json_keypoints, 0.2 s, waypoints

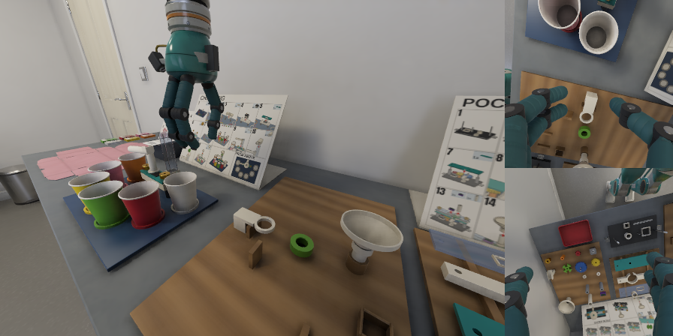R 285 -331 370, 0 -1 -100, 0 100 -1, 126, tips 0 -75 146, 12 74 147, -12 74 147. L 317 348 200, -1 2 -100, 92 38 -1, 48, tips 0 33 145, 12 -32 147, -12 -33 146. Base. Head 46 24. Camera 173 67 271, 64 66 -41, 72 -70 0
{"right": {"points": [284.8, -330.9, 490.4, 284.7, -404.5, 370.8, 284.6, -258.4, 370.0], "thumb": [0.0, -74.9, 145.6], "index": [11.5, 73.7, 146.7], "middle": [-11.5, 73.7, 146.7]}, "left": {"points": [318.6, 346.2, 320.1, 348.5, 361.0, 199.9, 285.5, 335.1, 200.4], "thumb": [0.0, 32.8, 145.0], "index": [11.5, -32.2, 146.5], "middle": [-11.5, -32.7, 146.2]}, "base": [0.0, 0.0, 0.000], "head": [0.800, 0.419]}

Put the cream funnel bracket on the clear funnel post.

{"right": {"points": [284.7, -331.3, 490.1, 284.7, -404.8, 370.4, 284.6, -258.7, 369.9], "index": [11.5, 73.6, 146.8], "middle": [-11.5, 73.6, 146.8]}, "left": {"points": [342.6, 299.0, 306.1, 375.7, 308.3, 186.2, 309.5, 290.7, 186.1], "thumb": [0.0, 33.3, 144.8], "index": [11.5, -32.5, 146.6], "middle": [-11.5, -32.9, 146.1]}}
